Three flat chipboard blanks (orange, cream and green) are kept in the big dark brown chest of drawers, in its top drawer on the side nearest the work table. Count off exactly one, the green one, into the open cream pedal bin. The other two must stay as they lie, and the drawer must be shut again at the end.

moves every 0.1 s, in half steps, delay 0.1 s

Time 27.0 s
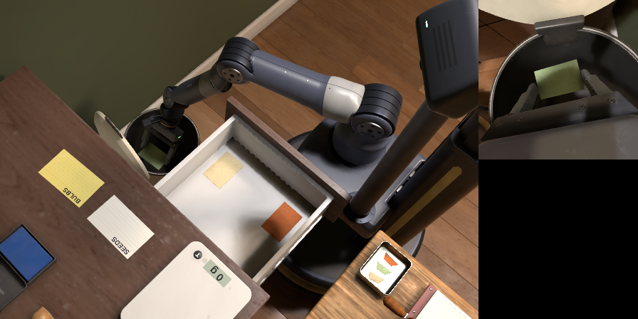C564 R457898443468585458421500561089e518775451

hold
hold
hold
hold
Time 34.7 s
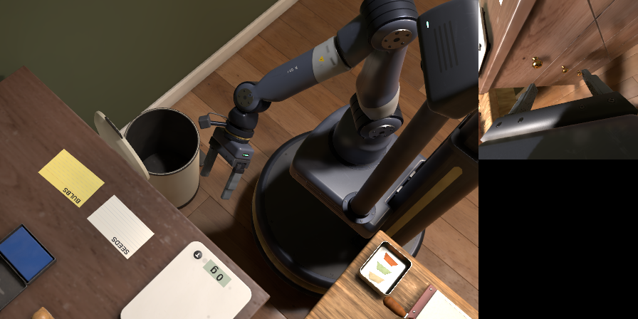C564 R503791372466569437453546575092e582690417

hold
hold
hold
hold
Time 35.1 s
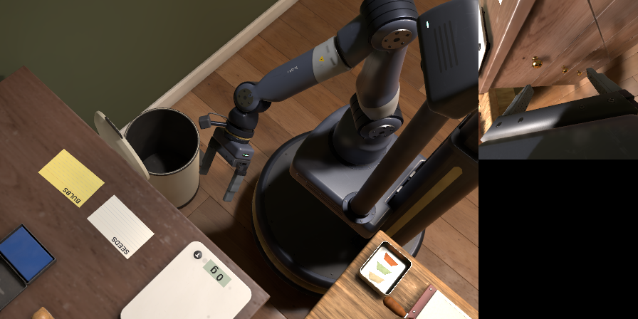C564 R503791372466569437453546576109e582690417

hold
hold
hold
hold
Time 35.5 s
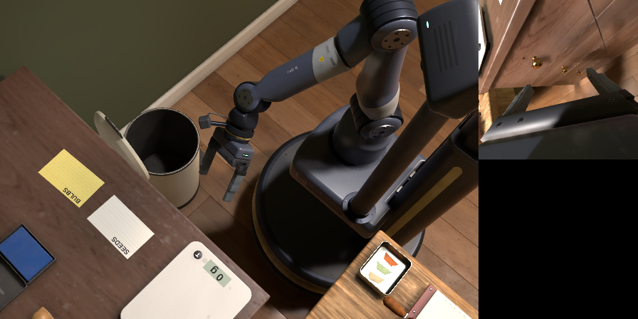C564 R503791372466569437453546576109e582690417

hold
hold
hold
hold
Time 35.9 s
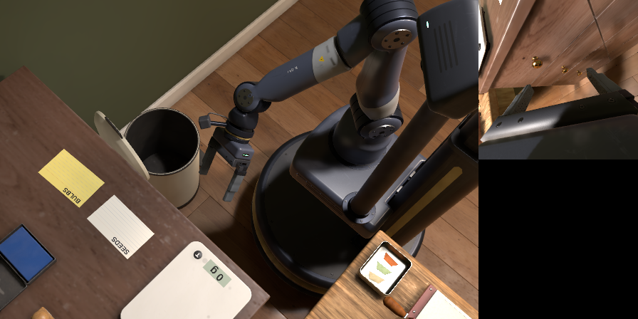C564 R503791372466569437453546576109e582690417

done
